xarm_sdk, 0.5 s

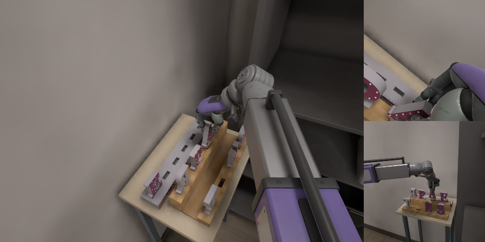R 502 -513 157, 0 0 -100, 100 10 0, 11, tips 15 35 121, 23 62 122, 6 61 123, -8 29 70, -16 30 61. Base. Camera 268 -102 673, 45 -54 -71, -81 -58 -7
arm.set_servo_cartesian([501.8, -512.9, 156.8, 179.9, 0.0, 95.7])
arm.set_gripper_position(105)
arm.move_thumb(15.1, 34.6, 121.4)
arm.move_index(23.2, 61.7, 122.2)
arm.move_middle(6.4, 60.5, 122.8)
arm.move_ring(-8.1, 29.0, 70.2)
arm.move_little(-16.2, 30.0, 60.6)
base.move(0.0, 0.0, 0.0)

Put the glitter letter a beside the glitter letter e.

arm.set_servo_cartesian([524.0, -461.4, 237.0, 179.9, 0.0, 95.7])
arm.set_gripper_position(0)
arm.move_thumb(16.3, 47.3, 117.0)
arm.move_index(22.6, 56.7, 121.2)
arm.move_middle(5.4, 53.3, 119.9)
arm.move_ring(-8.1, 27.8, 65.3)
arm.move_little(-16.1, 30.3, 57.5)
base.move(0.1, 0.1, 0.0)
